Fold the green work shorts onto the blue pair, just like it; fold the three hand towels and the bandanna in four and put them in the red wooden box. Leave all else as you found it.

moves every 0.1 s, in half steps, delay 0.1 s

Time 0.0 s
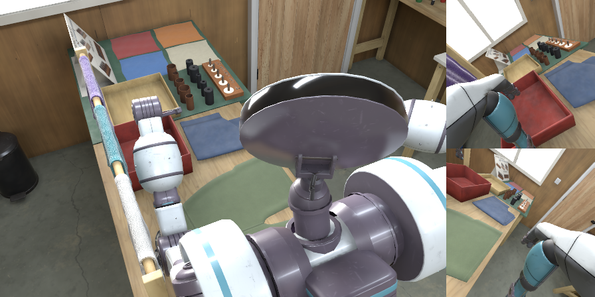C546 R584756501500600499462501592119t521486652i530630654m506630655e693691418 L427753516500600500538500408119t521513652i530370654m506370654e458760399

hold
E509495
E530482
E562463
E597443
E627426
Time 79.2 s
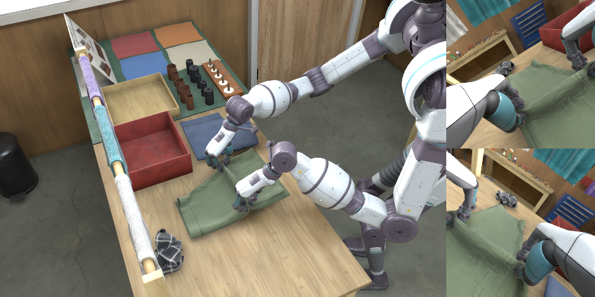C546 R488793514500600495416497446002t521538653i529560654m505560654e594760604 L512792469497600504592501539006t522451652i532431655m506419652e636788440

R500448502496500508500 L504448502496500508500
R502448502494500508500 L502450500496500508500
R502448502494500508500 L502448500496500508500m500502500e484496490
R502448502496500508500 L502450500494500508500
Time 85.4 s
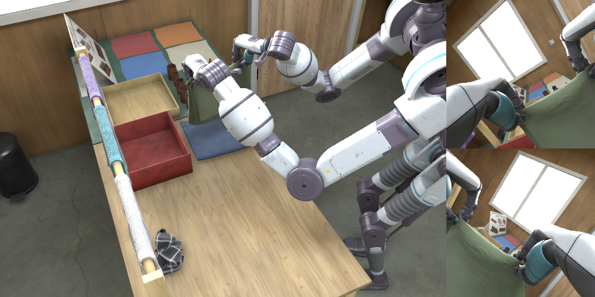C546 R507723591469589535443454568002t520538653i529560654m505560654e604768601 L464722563478589540542546422004t519450652i529431656m506421653e555745456

R483506548502522500500e492496494 L466506579502520500500i500522491e448428513
R481508551502518500500 L464510577502518500500e455436529
R479506553502516500500 L464508579502514500500e468450555
R480510555500512500500 L466512581502512500500
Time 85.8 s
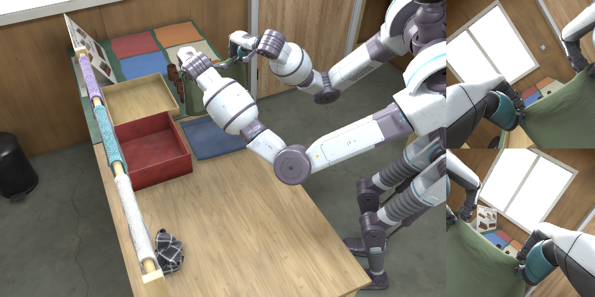C546 R503724602475588539452453575002t520538653i529560654m505560654e602767602 L457723579484589543532546417003t521450652i532431656m506422652e546732463

R478510557500512502500e500498502 L466510581502512502500
R476514557500512500500e502502496 L466512575500512502500
R475516553502510500500e498500494 L470514569500510500500
R475514549502508500500e498502490 L472514561500508500500
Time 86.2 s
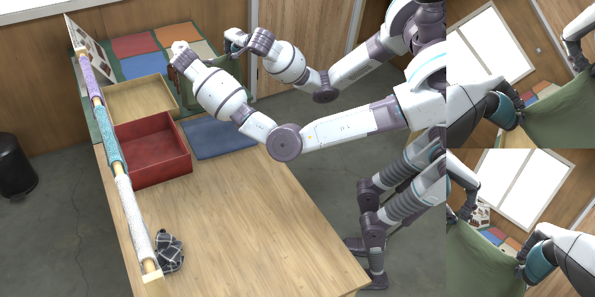C546 R498727613478589541459453578002t520538653i529560654m505560654e602766601 L450726594488589545525546415003t521450652i532431656m506422652e543723479

R481512539500506500500e498504490 L477514549500506502500
R487508528500506502500e498500496 L485506534500506502500
R494504514 L492504516
R498500504
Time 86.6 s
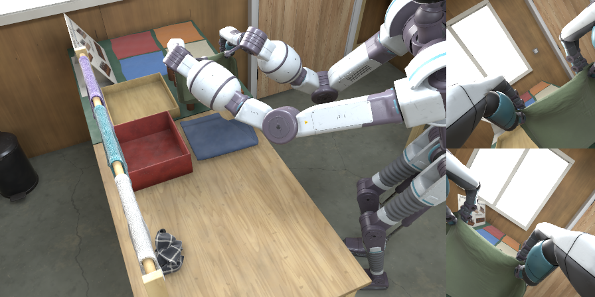C546 R495729620479588542462453580002t520538653i529560654m505560654e601767600 L447728602490589545521546414003t521450652i532431656m506422652e542717489

hold
hold
hold
hold
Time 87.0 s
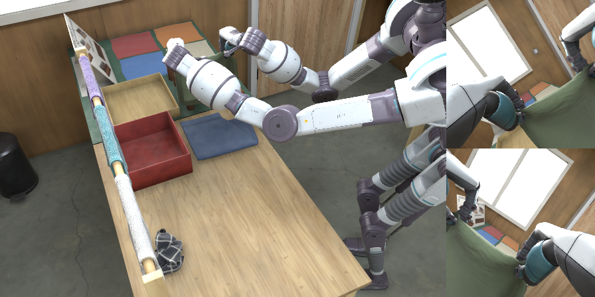C546 R495729619479588542462453580002t520538653i529560654m505560654e601767600 L447728602489589545521546414003t521450652i532431656m506422652e542717489

hold
hold
hold
hold
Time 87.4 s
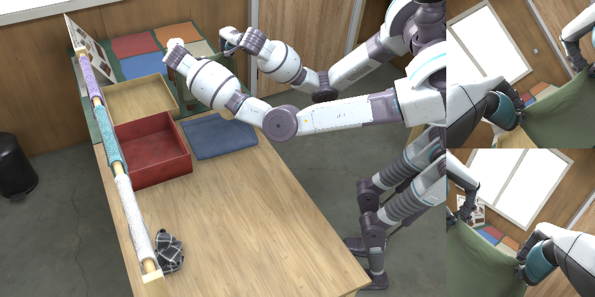C546 R495729620479588542462453580002t520538653i529560654m505560654e601767600 L447728602489589545521546414003t521450652i532431656m506422652e542717489

hold
hold
hold
hold
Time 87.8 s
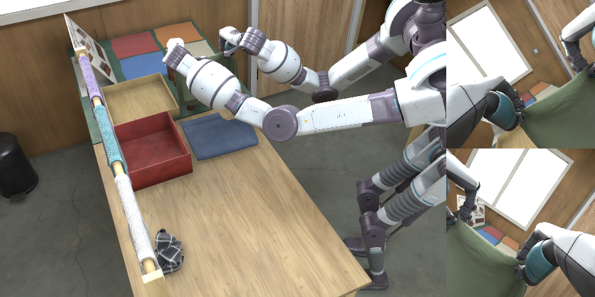C546 R495729620479588542462453580002t520538653i529560654m505560654e601767600 L447728602489589545521546414003t521450652i532431656m506422652e542717489

hold
hold
hold
hold
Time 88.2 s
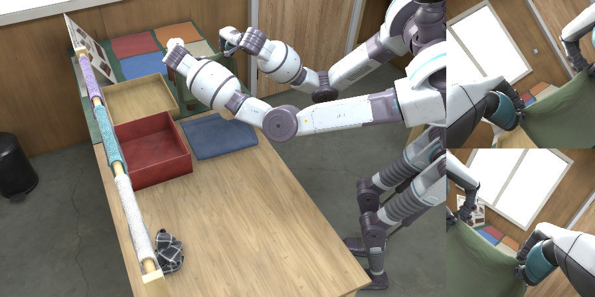C546 R495729620479588542462453580002t520538653i529560654m505560654e601767600 L447728602489589545521546414003t521450652i532431656m506422652e542717489

hold
hold
hold
hold
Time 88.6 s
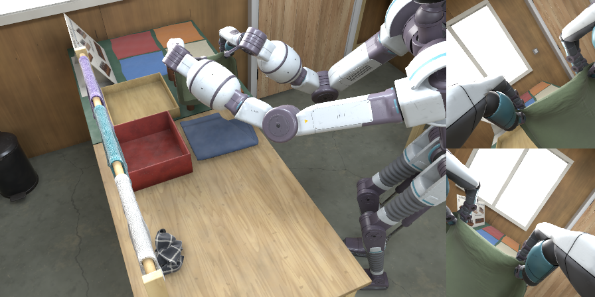C546 R495729620479588542462453580002t520538653i529560654m505560654e601767600 L447728602489589545521546414003t521450652i532431656m506422652e542717489

hold
hold
hold
R506508498 L506508500
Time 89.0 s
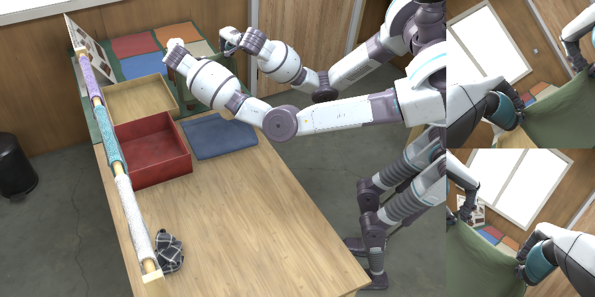C546 R495729620479588542462453580002t520538653i529560654m505560654e601767600 L447728602489589545521546414003t521450652i532431656m506422652e542717489

R512518498 L510518498
R516532496 L516532496502500500500
R518536495 L518536495
R520542493 L520542493
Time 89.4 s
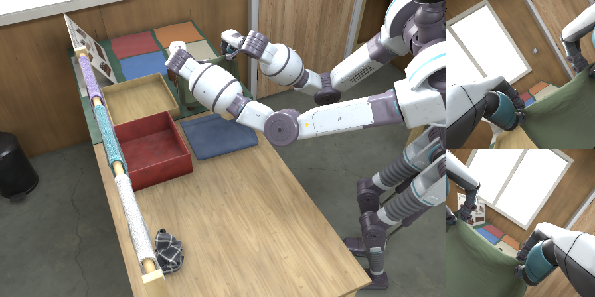C546 R497735619479588542462453580002t520538653i529560654m505560654e606770600 L449734602489588546522547414003t521450652i532431656m506422652e544723487

R520542493 L518542491
R518542491500500498500e534518501 L518542491
R516544490 L518544489
R516544488 L516544488
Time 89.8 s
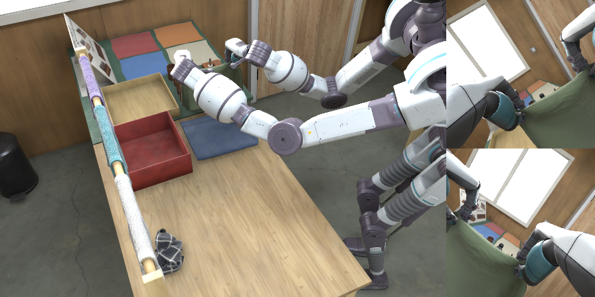C546 R501743617480588542461453580002t520538653i529560654m505560654e613774600 L453742600489588546521547414003t521450652i532431656m506422652e547730484

R514542484 L514544484
R511540478502500502500 L511540478502500500500
R509538476 L509538474
R509540472502500500500 L507540472502500502500
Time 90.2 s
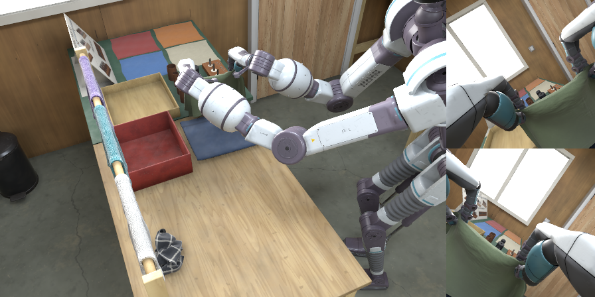C546 R503752613479588543462452579002t520538653i529560654m505560654e619778597 L455751596489588546522548415003t521450652i532431656m506422652e550736480

R505536470502500500500e518510489 L505536472502500502500
R501534466e514508488 L501534466502500500500
R499530464502500500500e508508484 L497530462502500500500
R495526460e503508478 L495526460
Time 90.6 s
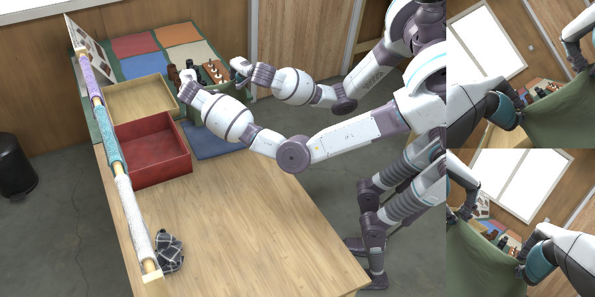C546 R504759607479587544462451579002t520538653i529560654m505560654e622779594 L456758589488587547521549415003t521450652i532431656m506422652e553742475

R493528458502500500500t504526492e501508476 L495526460502500500500
R493524458e499504476 L493522458
R495526458 L493526458502500500500
R495524458502500502500 L493524458502500502500
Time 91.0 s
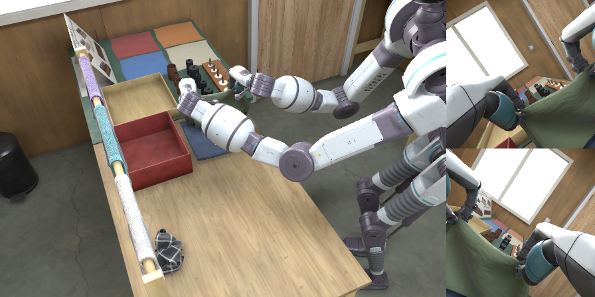C546 R503764598479587545462450578002t519539653i529560654m505560654e622781589 L455763581488587548521550416003t521450652i532431656m506422652e555745470

R497526460 L497526458
R501526460504500502500 L501528460502500500500
R503526462 L505526462504502500500
R507528466 L509526468504502502500
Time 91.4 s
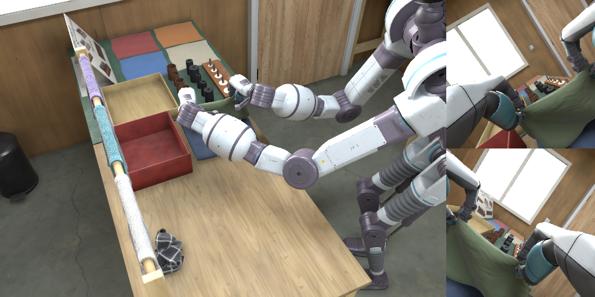C546 R503769590478586547463448577002t519539653i529560654m505561654e624782584 L455768573487586550521552417003t521450652i532431656m506422652e558749465

R511526472502500500500 L509526472502500502500
R511520480e514506498 L509520480
R510516488 L510516486
R504508494
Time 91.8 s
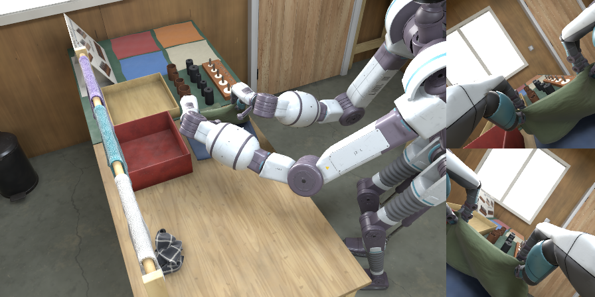C546 R505773586478585547463448576002t519539653i529560654m505561654e626783583 L457772569486585551521553418003t521450652i532431656m506422652e561752462

R502504498500500500500
hold
hold
L502500500502500500500
hold
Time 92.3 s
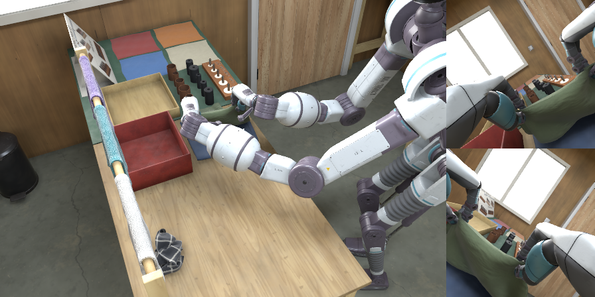C546 R505774586478585547463448576002t519539653i529560654m505561654e626783583 L457773568487585551521553418003t521450652i532431656m506422652e561753461

hold
hold
hold
hold
R504506494 L502506492e500500490
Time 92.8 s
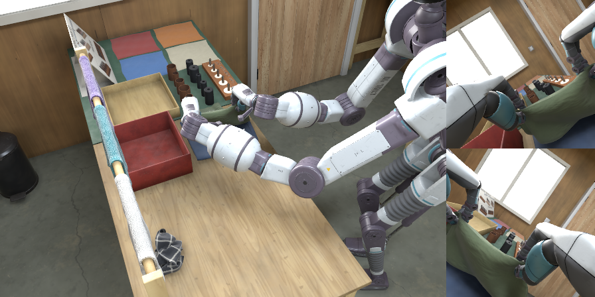C546 R505774586478585547463448576002t519539653i529560654m505561654e626783583 L457773568487585552521553418003t521450652i532431656m506422652e562753461

R508512486502500502500 L506514484
R511520476 L509522474502500502500
R511524470504500502500 L513526470504500502500
R513528466504500502500 L513528466
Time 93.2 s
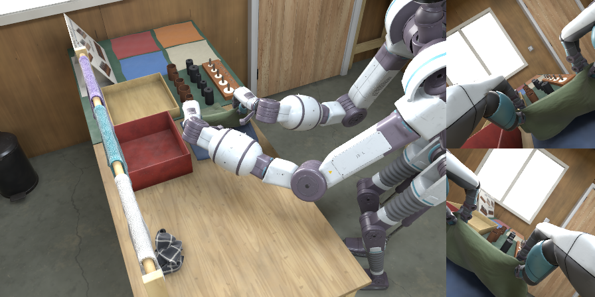C546 R507777583477584548463446576002t519539653i529560654m505561654e628784582 L459776565486584552520554418003t521450652i532431656m506422652e563754459

R513528466504500502500 L513528466504502500500
R513526466504500502500 L513526466504502500500
R513526466 L513526466504500500500
R515528466504502500500e512504488 L515528466504500502500
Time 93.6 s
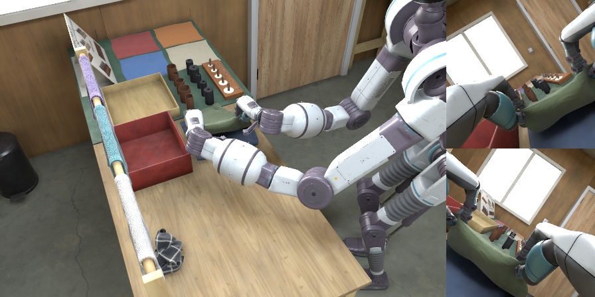C546 R510783575476583551464444574002t519539653i529560654m505561654e632786577 L462782557486583555520556420003t521450652i532431656m506422652e569759453

R515528466504502502500e510504490 L515526466
R515526466504500502500 L515528466504502502500
R515528464 L513526464
R515526464504500502500 L515528464504500500500
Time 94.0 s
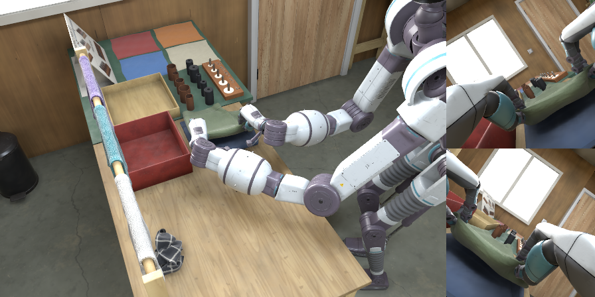C546 R513789568475581553465441573002t519539653i529560654m505561654e634787575 L465788550485581557519559421003t521450652i532431656m506422652e574763449

R515526464 L513524464504500500500
R513524468504500500500 L515526468504500500500
R511520472502500500500 L511520470502500502500
R509516476502500500500 L509516478502500502500
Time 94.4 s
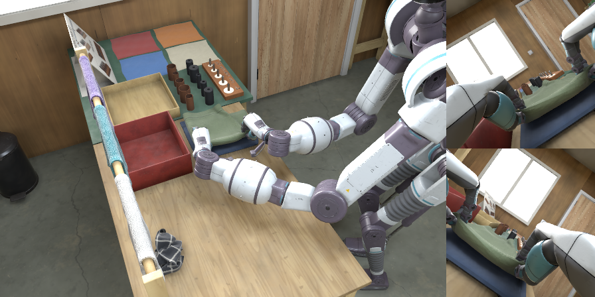C546 R515793562474579555465439571002t519539653i529560654m505561654e636787571 L467793544484579559519561423003t521450652i532431656m506422652e579766446

R507512482502500500500 L506512484
R504504490 L504506492
hold
R500500500
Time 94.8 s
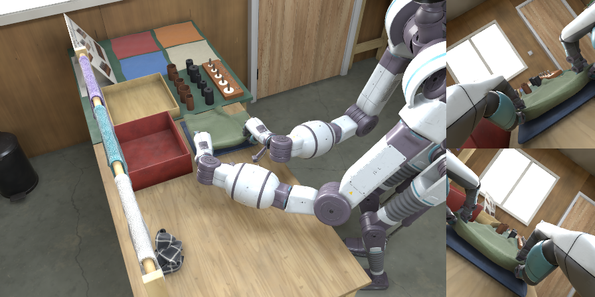C546 R516795559474579556465439571002t519539653i529560654m505561654e637787569 L468794542484579559518561423003t521450652i532431656m506422652e580767445

R500500500
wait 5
R502500496 L502498496
R506500492 L504500492
R508502488 L508500488
R510502488 L510500488
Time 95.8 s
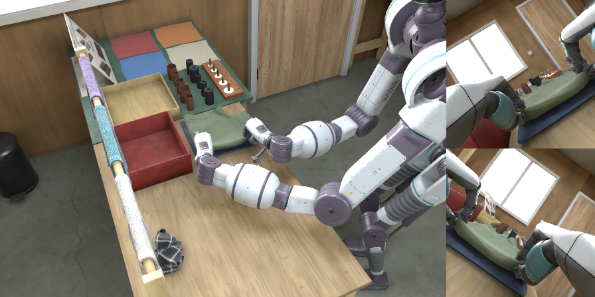C546 R517795559475579556465439571002t519539653i529560654m505561654e637787569 L469794541484579559518561423003t521450652i532431656m506422652e581767444

R508500490 L508498490
R506500492 L504500492502500498500
L502500496
R502502498
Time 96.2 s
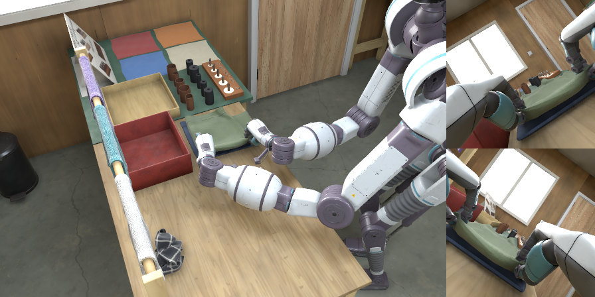C546 R518795556474579556465439571002t519539653i529560654m505561654e638788568 L470794539484579560519562424003t521450652i532431656m506422652e582768442

hold
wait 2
Rt504522493i499487494m501495497 Lt503481492i497518492m500502499
R500500498500500502500t503509497i500503499m501508499 Lt502497498i498503497m500496501
R502500498t502493500i501519502m500524502 L500498498t501517501i499486499m500491502
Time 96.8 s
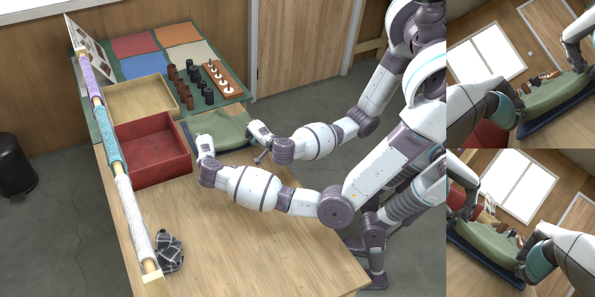C546 R518795556474579556465438571003t520539653i528562654m505564654e638788568 L470794539485579560519562424004t520450652i530430656m505420653e582768442

R502500498t502487501i502527501m500526501 L502498498498500502500t502524501i500481499m500490502
R502498498t501485501i501526500m500519499 Lt501524501i500480499
R500498498t500492500i500512499m501508499 Lt500511500i500491499
Rt500498500i500502499 L500500498t500502500i500498500
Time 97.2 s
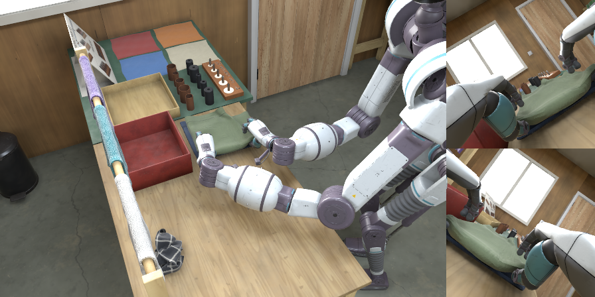C546 R519795556474579556466438571044t522526653i530591655m506590654e639788567 L471794539484579559518561423044t521474653i530410654m505411654e583768442

R500500498
Ri500499500m500499500 L500498498
hold
R502498498 L502498498
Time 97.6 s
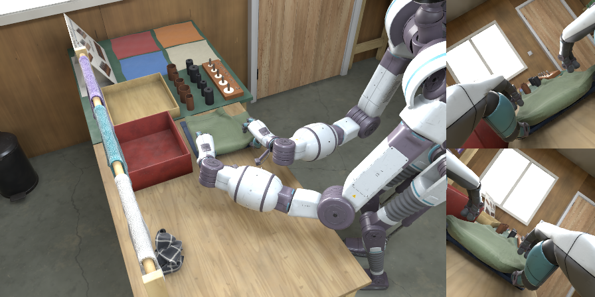C546 R519795556474579556466438571043t522526653i530589654m506589654e639788567 L471794538484579559518561423042t522473653i530411654m505411654e583768441

hold
L500500498
L500500498
R500500498 L500500498
hold
